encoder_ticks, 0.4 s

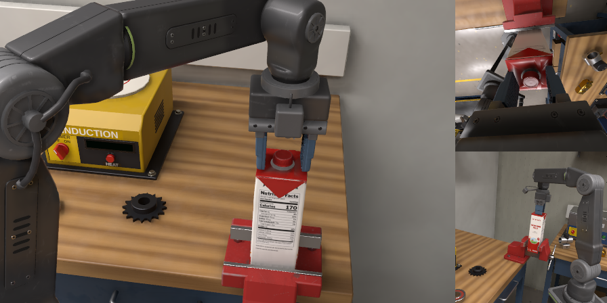R joints -10 6 90 0 84 141, 386 18 298, 0 0 -100, 76 -65 1, 47. Camera -29 -396 699, 51 65 -56, 80 -60 2
1933,2116,3069,2045,3004,3647,47

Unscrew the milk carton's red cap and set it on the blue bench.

1934,2116,3068,2045,3005,3647,0
